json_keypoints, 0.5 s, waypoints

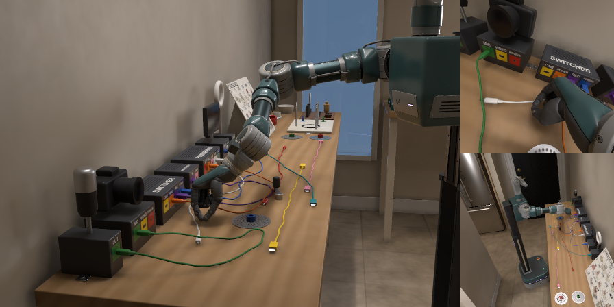R 641 71 21, 15 32 -94, 91 -42 0, 0, tips 16 42 121, 17 52 122, 7 44 71, -10 40 64, -21 40 57. Base. Camera 708 1235 454, -11 -97 -23, -99 12 -2
{"arm": {"points": [623.2, 32.9, 133.5, 632.2, 75.1, 21.0, 650.3, 66.7, 21.1], "thumb": [16.2, 41.9, 120.8], "index": [17.0, 52.5, 121.8], "middle": [6.7, 43.7, 71.1], "ring": [-9.9, 39.9, 63.9], "little": [-20.9, 39.6, 56.5]}, "base": [0.0, 0.0, 0.000]}

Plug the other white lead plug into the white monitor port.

{"arm": {"points": [631.3, 70.6, 156.2, 638.8, 133.2, 53.1, 665.6, 123.6, 53.2], "thumb": [15.1, 29.9, 124.0], "index": [14.9, 63.0, 124.9], "middle": [6.7, 43.7, 73.7], "ring": [-9.9, 39.9, 66.6], "little": [-21.0, 39.4, 59.1]}}
